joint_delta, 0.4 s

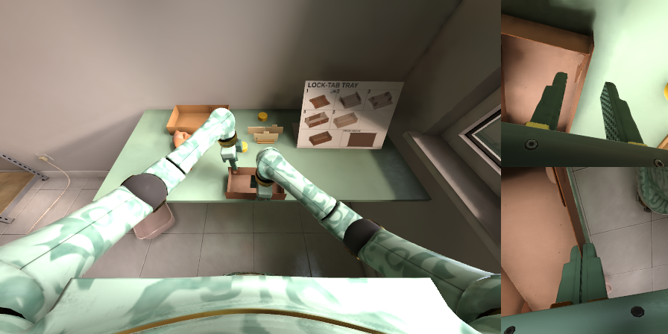R joints 33 8 -49 90 70 -120 2, 419 -35 807, 2 10 -99, -100 2 -1, 0. L joints 53 4 -44 61 77 -114 -18, 540 64 849, -3 -12 -99, 100 -1 -3, 36. Torso joints 367. Base. Head 0 54. Camera 129 0 1393, 58 0 -81, 0 -100 0

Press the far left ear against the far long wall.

L494501496495481526484494 B500500500
